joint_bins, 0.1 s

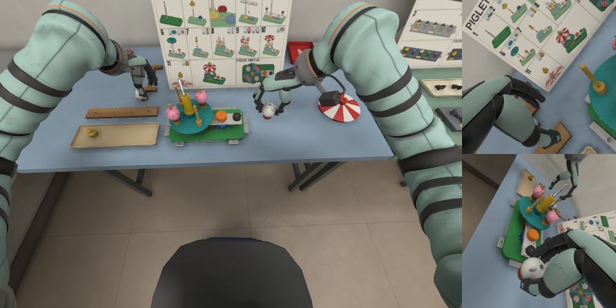R joints 66 45 -25 112 110 -106 31, 510 -88 122, -1 -1 -100, 39 92 -1, 28, tips 13 18 104, 21 58 105, 5 59 105. L joints 63 61 -26 111 88 -110 79, 587 240 116, -2 3 -100, -100 7 2, 46, tips 13 -10 105, 20 -68 106, 6 -69 105. Torso joints 134. Base. Head 1 46. Camera 214 2 439, 47 1 -88, 2 -100 0

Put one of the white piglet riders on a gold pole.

140 118 121 120 129 127 128 41 128 128 128 128 128 128 128 128 128 122 126 135 114 121 143 103 146 128 128 128 128 128 128 128 128 128 128 128 128 128 128 128
